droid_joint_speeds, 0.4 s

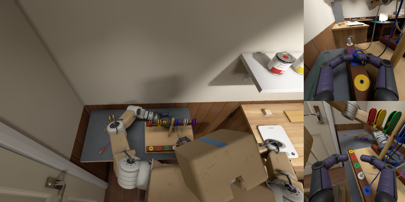R joints 61 28 -98 136 -3 -33 149, 228 91 158, 14 95 -29, 99 -15 0, 26, tips 0 -22 130, 0 21 131. L joints 55 34 -70 58 -47 55 112, 438 110 58, -2 -99 -15, -100 2 -1, 5, tips 0 12 129, 0 -9 130. Torso joints 505. Base. Camera -75 182 1012, 57 9 -82, 15 -99 0

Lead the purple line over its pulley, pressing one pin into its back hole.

[0.00, 0.00, 0.00, 0.00, 0.00, -0.01, -0.01, 0.79, 0.000, 0.000, 0.000, 0.000, 0.000, 0.000, -0.01, 0.02, 0.02, 0.03, -0.01, -0.02, 0.01, 0.75, 0.000, 0.046, 0.018, 0.000, -0.063, 0.025, 0.000, 0.000, 0.000, 0.000]
